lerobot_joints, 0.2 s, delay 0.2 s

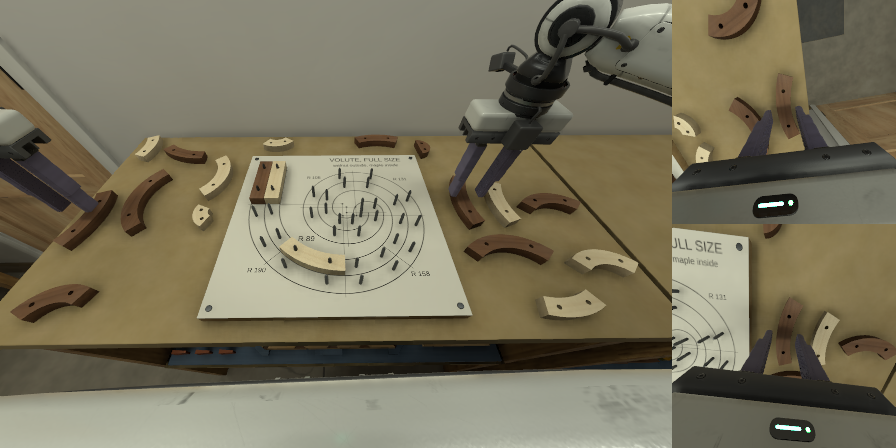R joints 100 54 -89 99 -83 97 -131, 467 -284 44, 0 0 -100, -7 -100 0, 44. L joints 126 71 -122 87 -79 93 9, 446 481 53, 0 0 -100, 6 100 0, 44. Torso joints 285. Base. Head -2 53. Camera 144 -3 366, 60 -2 -80, -4 -100 0
{"right_j1.pos": 99.5, "right_j2.pos": 54.4, "right_j3.pos": -89.4, "right_j4.pos": 99.4, "right_j5.pos": -83.3, "right_j6.pos": 97.3, "right_j7.pos": -130.5, "right_grip.pos": 34, "left_j1.pos": 126.5, "left_j2.pos": 71.2, "left_j3.pos": -122.0, "left_j4.pos": 86.9, "left_j5.pos": -79.1, "left_j6.pos": 93.5, "left_j7.pos": 9.4, "left_grip.pos": 34, "t1.pos": 285.1, "forward.pos": 0.0, "left.pos": 0.0, "turn_left.pos": 0.0, "pan.pos": -2.0, "tilt.pos": 53.0}

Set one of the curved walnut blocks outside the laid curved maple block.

{"right_j1.pos": 97.5, "right_j2.pos": 54.7, "right_j3.pos": -90.1, "right_j4.pos": 100.2, "right_j5.pos": -84.8, "right_j6.pos": 95.2, "right_j7.pos": -130.3, "right_grip.pos": 13, "left_j1.pos": 126.5, "left_j2.pos": 71.2, "left_j3.pos": -122.0, "left_j4.pos": 86.9, "left_j5.pos": -79.1, "left_j6.pos": 93.5, "left_j7.pos": 9.4, "left_grip.pos": 34, "t1.pos": 285.2, "forward.pos": -0.1, "left.pos": 0.0, "turn_left.pos": 0.0, "pan.pos": -2.1, "tilt.pos": 52.9}
